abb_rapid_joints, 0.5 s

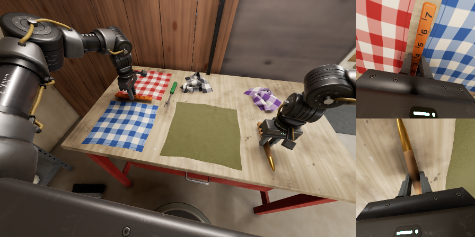R joints 108 41 -118 119 -69 4 -16, 460 -287 851, 0 0 -100, -3 100 0, 22. L joints 104 29 -125 67 -69 22 39, 633 358 852, 0 0 -100, -100 -2 0, 21. Torso joints 648. Base. Camera 126 14 1339, 63 12 -77, 18 -98 0
T_ROB_R: MoveAbsJ [108.4,40.9,-118.4,119.1,-69.3,4.3,-15.9], vmax, fine, tool0;
T_ROB_R: g_MoveTo 22.3;
T_ROB_L: MoveAbsJ [104.0,28.8,-124.8,66.6,-68.9,21.9,39.1], vmax, fine, tool0;
T_ROB_L: g_MoveTo 21.0;
Set_torso [648.3];
Set_base [0.0,0.0,0.0];

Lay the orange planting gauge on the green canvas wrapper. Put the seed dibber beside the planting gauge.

T_ROB_R: MoveAbsJ [112.8,41.0,-118.1,120.9,-70.5,8.0,-3.6], vmax, fine, tool0;
T_ROB_R: g_MoveTo 14.0;
T_ROB_L: MoveAbsJ [107.6,27.9,-121.5,77.7,-71.0,19.9,49.9], vmax, fine, tool0;
T_ROB_L: g_MoveTo 12.0;
Set_base [-0.1,0.0,0.0];
